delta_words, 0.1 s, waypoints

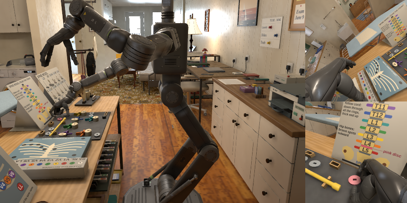R -587 516 1483, 5 88 -47, -100 0 -10, 27, tips 16 18 107, 16 76 107, 6 44 74, -10 40 66, -21 39 60. L -367 119 1011, 1 100 -2, 100 -1 4, 96, tips 15 12 123, 21 -106 124, 4 -106 125, -13 -107 122, -28 -104 102. Base. Camera 1297, 0 27 96, 100 2 0

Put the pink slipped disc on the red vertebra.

R right 1 down 13 near 7 tipaway 0 close 6t501505500i500495500m500500500r500501500l500501500 L right 0 tipaway 1 B500500500
